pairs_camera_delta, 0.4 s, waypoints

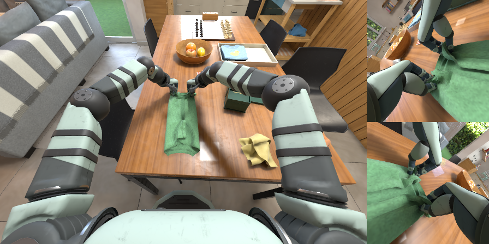R 39 -153 722, -7 60 80, -50 -71 49, 1, tips 12 30 105, 17 43 106, 2 44 106, -11 38 102. L -48 -158 726, 6 60 80, -47 72 -51, 2, tips 13 -29 105, 18 -43 106, 2 -43 106, -11 -39 103. Base. Head 0 55. Camera 1271, 0 -57 -82

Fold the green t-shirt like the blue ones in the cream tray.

R: position x=+1 y=-7 z=-14 rotation rx=-0.2 ry=+0.7 rz=+0.1 grip=-1 thumb thumb_x=+6 thumb_y=+38 thumb_z=-22 index index_x=-2 index_y=-23 index_z=-12 middle middle_x=+2 middle_y=-12 middle_z=-7 ring ring_x=+1 ring_y=-5 ring_z=-3 | L: position x=-1 y=-7 z=-14 rotation rx=-0.3 ry=-0.2 rz=+0.0 grip=-2 thumb thumb_x=+5 thumb_y=-37 thumb_z=-22 index index_x=-4 index_y=+25 index_z=-14 middle middle_x=+2 middle_y=+13 middle_z=-7 ring ring_x=+0 ring_y=+1 ring_z=+0 | base forward=+0 left=+0 turn_left=+0.0
